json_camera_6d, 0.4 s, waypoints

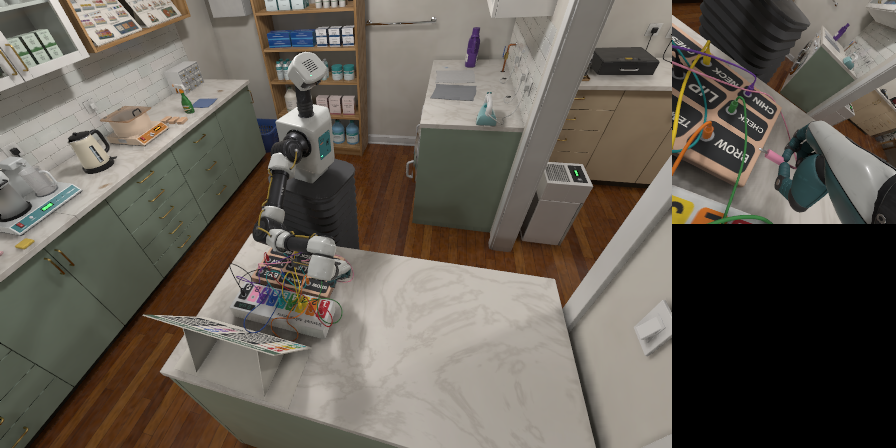R 1 212 1159, 10 76 64, 38 -63 68, 0, tips 17 40 105, 19 56 108, 6 45 63, -10 43 56, -22 42 51. Base. Camera 1898, -9 -73 -68
{"arm": {"position": [0.001, 0.212, 1.159], "rotation": [-0.919, -0.176, 0.353, 0.381, -0.629, 0.678], "gripper": 0.000, "thumb": [0.017, 0.040, 0.105], "index": [0.019, 0.056, 0.108], "middle": [0.006, 0.045, 0.063], "ring": [-0.010, 0.043, 0.056], "little": [-0.022, 0.042, 0.051]}, "base": [0.000, 0.000, 0.000]}

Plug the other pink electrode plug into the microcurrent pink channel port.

{"arm": {"position": [0.011, 0.156, 1.117], "rotation": [-0.945, 0.047, 0.324, 0.261, -0.490, 0.832], "gripper": 0.000, "thumb": [0.018, 0.047, 0.102], "index": [0.020, 0.049, 0.104], "middle": [0.006, 0.045, 0.063], "ring": [-0.011, 0.043, 0.056], "little": [-0.021, 0.041, 0.052]}, "base": [0.000, 0.000, 0.000]}
